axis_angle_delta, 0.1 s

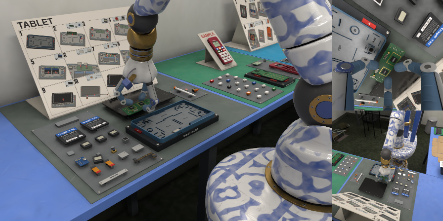R 539 22 47, 16 -2 -99, 99 1 16, 34, tips 0 -29 133, 20 13 132, -19 12 132. Base. Camera -84 497 419, 65 -61 -45, -68 -73 -1

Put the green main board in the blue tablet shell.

position: -2.9 -3.6 0.0; rotation: -0.53 -0.79 -0.30 1.7; gripper: 2.0; thumb: 0.0 0.5 -0.2; index: -0.2 -0.3 -0.1; middle: 0.2 -0.2 -0.2
base: 0.0 0.0 0.0
